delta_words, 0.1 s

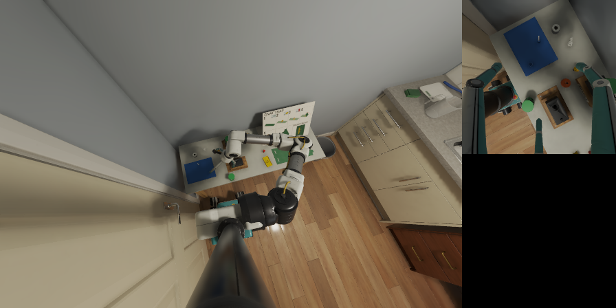R -77 1023 330, -31 95 5, 65 17 74, 175, tips 0 -96 200, 83 48 200, -83 48 200. Camera 1211, 0 93 36, 100 0 0

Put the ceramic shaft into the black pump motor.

R right 11 up 1 away 37 tipaway 10 ccw 2 tipright 4t500500500i500500500m500500500
